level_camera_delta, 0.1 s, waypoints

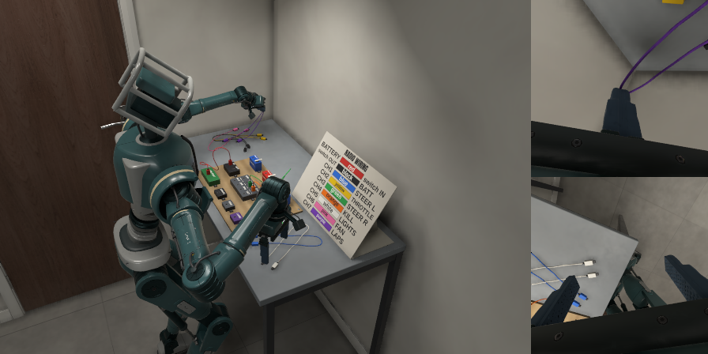R 23 903 945, -1 100 0, -48 0 -88, 110. L -19 978 2009, 46 65 60, -88 29 37, 0. Base. Camera 1109, 0 57 82, 100 1 0

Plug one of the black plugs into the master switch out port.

R499500501500499500500 L488491494500502499502 B500500500
